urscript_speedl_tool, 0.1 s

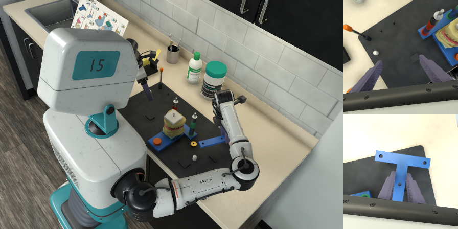R 321 970 803, 26 96 10, 36 0 -93, 30. L -37 936 1032, 29 95 10, 33 0 -94, 104. Base. Camera 1073, 6 73 69, 100 -9 0

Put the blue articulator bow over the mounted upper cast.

speedl(in_tool([-0.051, -0.104, -0.202, 0.07, -0.02, -0.34]), a=5) # right
rq_move(255) # right
speedl(in_tool([0.000, 0.000, 0.000, 0.00, 0.00, 0.00]), a=5) # left
rq_move(48) # left
set_base([0.000, 0.000, 0.00])
